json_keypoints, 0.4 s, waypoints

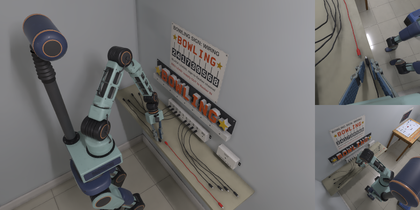R 401 0 29, -2 -36 -93, -100 4 0, 22. Base. Camera -145 -784 1205, 41 60 -68, 83 -56 1
{"arm": {"points": [403.0, 42.4, 141.5, 422.0, -1.1, 29.4, 380.0, 0.7, 29.4]}, "base": [0.0, 0.0, 0.000]}

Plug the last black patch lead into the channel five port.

{"arm": {"points": [402.1, 37.8, 135.6, 421.4, -5.6, 23.4, 379.4, -3.8, 23.4]}}
